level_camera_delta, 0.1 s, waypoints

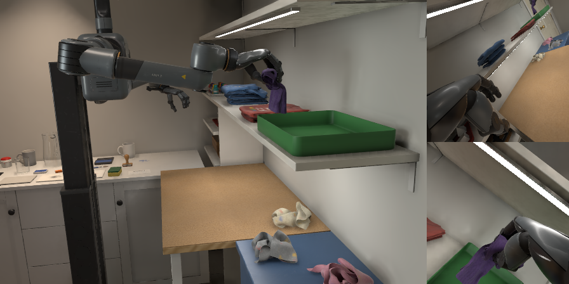R 173 78 1160, 64 75 16, 73 -66 17, 5, tips 12 35 122, 24 54 125, 6 58 127, -13 50 122. L -198 280 2153, 31 94 -14, -85 33 40, 50, tips 17 -13 124, 27 -80 125, 6 -80 124, -16 -80 121. Base. Camera 1463, -1 22 98, 100 4 0

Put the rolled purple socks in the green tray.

R522507500500501500495t508530488i498482491m500485493r500498499 L500500500500501501499t500500500i500500500r500500500 B500500500
